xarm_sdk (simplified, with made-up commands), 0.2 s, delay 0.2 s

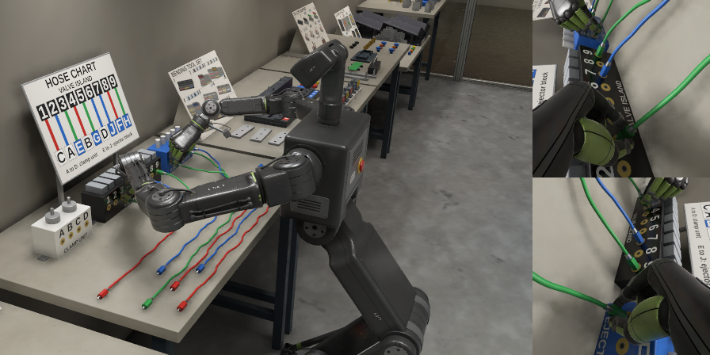R 613 -231 897, 42 -2 -91, 12 99 4, 2, tips 13 34 125, 17 58 126, 6 45 62, -10 43 56, -22 42 51. L 614 79 899, 47 -1 -88, -6 100 -4, 2, tips 13 -35 124, 16 -58 126, 7 -45 62, -10 -43 56, -22 -42 51. Base. Camera -368 1544 1804, 31 -85 -43, -93 -36 5
right.set_servo_cartesian([613.3, -230.6, 897.4, 177.7, 24.5, 171.9])
right.set_gripper_position(19)
right.move_thumb(13.1, 34.3, 124.6)
right.move_index(16.7, 57.9, 125.6)
right.move_middle(6.5, 45.0, 62.3)
right.move_ring(-10.1, 42.9, 55.9)
right.move_little(-21.9, 41.9, 50.5)
left.set_servo_cartesian([613.8, 79.4, 899.2, -177.4, 28.0, -175.3])
left.set_gripper_position(20)
left.move_thumb(13.4, -34.5, 124.5)
left.move_index(16.3, -58.2, 125.9)
left.move_middle(6.5, -45.4, 62.5)
left.move_ring(-10.0, -43.0, 55.7)
left.move_little(-21.9, -41.8, 50.7)
base.move(0.0, 0.0, 0.0)

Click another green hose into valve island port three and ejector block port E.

right.set_servo_cartesian([617.2, -230.2, 900.8, 177.6, 24.7, 171.8])
right.set_gripper_position(5)
right.move_thumb(15.4, 54.5, 117.3)
right.move_index(18.6, 39.9, 117.7)
right.move_middle(6.4, 44.8, 62.9)
right.move_ring(-10.3, 43.1, 55.8)
right.move_little(-21.4, 41.9, 50.5)
left.set_servo_cartesian([618.8, 80.0, 900.4, -177.4, 28.2, -175.3])
left.set_gripper_position(0)
left.move_thumb(13.7, -53.8, 117.8)
left.move_index(19.0, -39.5, 118.6)
left.move_middle(6.4, -44.7, 63.2)
left.move_ring(-10.4, -42.6, 55.6)
left.move_little(-21.5, -41.8, 50.9)
base.move(-0.1, 0.1, 0.0)
